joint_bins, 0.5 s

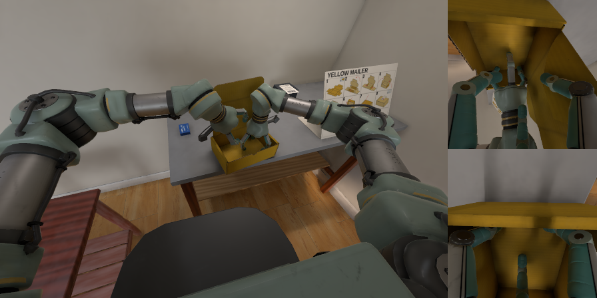R joints 81 44 -83 94 -135 109 32, 542 -260 19, 7 -2 -100, -95 30 -7, 77, tips 0 -46 147, 40 23 146, -41 23 147. L joints 96 8 -90 100 -133 71 129, 522 -158 146, 40 -50 -77, 68 72 -12, 74, tips 0 42 146, 40 -23 146, -41 -23 147. Torso joints 268. Base. Camera 101 -19 504, 67 -15 -73, -22 -97 0

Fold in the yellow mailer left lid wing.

128 128 128 128 128 128 128 112 128 128 128 128 128 128 128 128 128 127 128 129 126 128 127 127 137 128 130 128 128 128 128 128 128 128 128 128 128 128
